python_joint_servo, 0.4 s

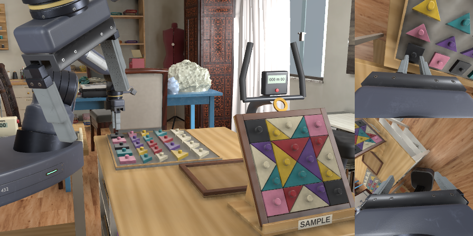R joints 6 43 9 41 -3 96 -3, 602 -236 1125, 0 39 -92, 4 -92 -39, 110. L joints -31 -48 -111 86 -51 58 -16, -79 654 858, 0 0 -100, 84 -54 0, 28. Torso joints 530. Base. Camera 919 -591 1197, -48 86 -19, 87 49 -1
right.servo_j([0.110, 0.759, 0.150, 0.717, -0.054, 1.672, -0.047])
right.gripper.move(0.110)
left.servo_j([-0.546, -0.835, -1.943, 1.509, -0.881, 1.005, -0.285])
left.gripper.move(0.028)
torso.move(0.530)
base.move(0.000, 0.000, 0.000)

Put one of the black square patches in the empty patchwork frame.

left.servo_j([-0.579, -0.872, -1.981, 1.506, -0.917, 0.969, -0.264])
base.move(0.000, 0.000, -0.001)
